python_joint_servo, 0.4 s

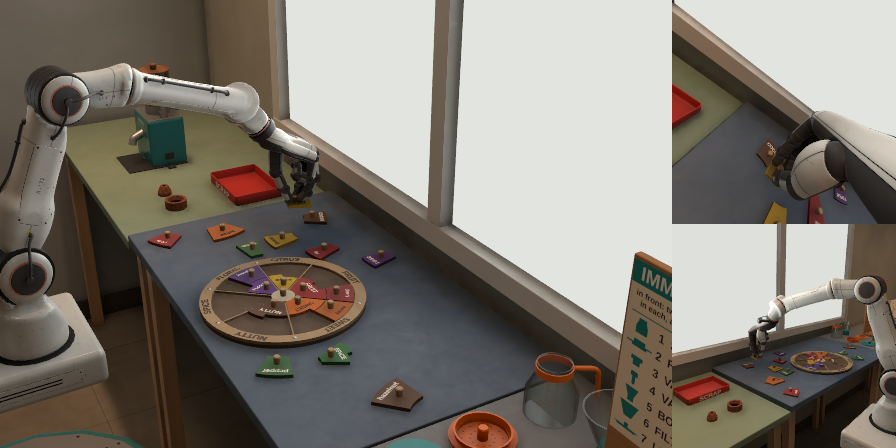R joints -8 16 93 -22 40 7, 726 87 868, 1 -1 -100, 100 -5 1, 3, tips 22 53 176, 34 78 179, 8 77 178, -14 59 82, -31 58 74. Torso joints 307. Base. Camera -122 -1614 1696, 44 78 -43, 87 -50 -1
arm.servo_j([-0.137, 0.274, 1.632, -0.382, 0.697, 0.131])
arm.gripper.move(0.003)
arm.move_thumb(0.022, 0.053, 0.176)
arm.move_index(0.034, 0.078, 0.179)
arm.move_middle(0.008, 0.077, 0.178)
arm.move_ring(-0.014, 0.059, 0.082)
arm.move_little(-0.031, 0.058, 0.074)
torso.move(0.307)
base.move(0.000, 0.000, 0.000)

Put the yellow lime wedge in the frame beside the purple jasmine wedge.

arm.servo_j([0.019, 0.208, 1.708, 0.111, 0.718, -0.656])
arm.gripper.move(0.000)
arm.move_thumb(0.022, 0.059, 0.175)
arm.move_index(0.033, 0.075, 0.177)
arm.move_middle(0.009, 0.074, 0.177)
arm.move_ring(-0.015, 0.059, 0.082)
arm.move_little(-0.030, 0.058, 0.074)
